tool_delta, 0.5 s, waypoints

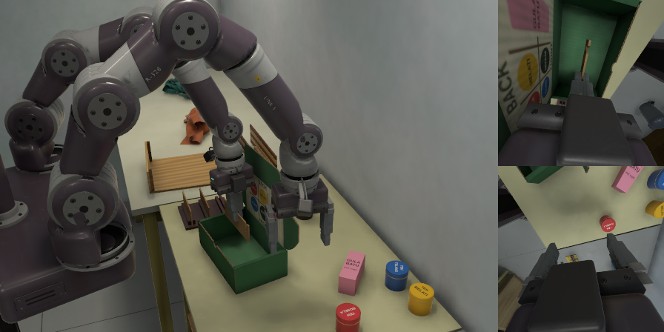R 69 605 821, -1 100 0, 98 1 20, 94. L -62 703 1069, 5 99 -11, -89 -1 -45, 2. Base. Camera 821, -2 47 88, 100 4 0

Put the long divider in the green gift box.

R500500500 L496501531501500501498 B500500500
